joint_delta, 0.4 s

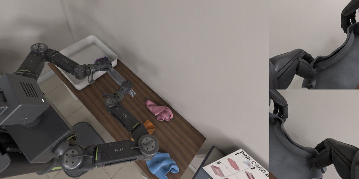R joints 93 44 -107 132 0 -75 100, 532 -76 1035, 65 14 -74, 73 15 67, 6, tips 14 33 103, 17 52 105, 3 51 105, -11 48 102, -23 48 92. L joints 66 54 -78 134 -2 -67 81, 534 101 1037, 65 -14 -74, -73 16 -67, 6, tips 15 -34 102, 17 -53 105, 3 -53 104, -10 -48 102, -24 -49 92. Torso joints 708. Base. Camera 184 -342 1828, 40 23 -89, 69 -71 13

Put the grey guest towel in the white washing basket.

R499504499499498504501494t500509496i500492497m500495498r500498499l500501500 L501495499497500498498494t500493497i500508498m500503499r500501500 B485589501
